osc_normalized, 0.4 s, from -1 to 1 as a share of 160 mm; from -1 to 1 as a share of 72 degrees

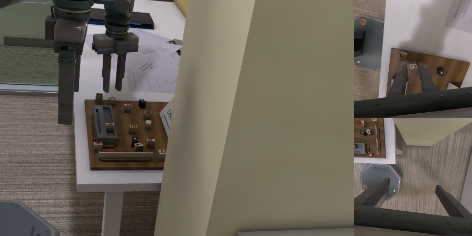R 334 -402 273, 0 0 -100, 0 -100 0, 128. L 418 120 73, 0 0 -100, 90 43 0, 30. Camera 404 -1240 686, 15 88 -45, 99 -10 13

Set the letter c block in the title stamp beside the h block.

[-0.001, 0.000, 0.000, 0.000, 0.000, 0.000, -1.00, -0.003, 0.000, -0.112, 0.000, 0.000, 0.000, 0.53]
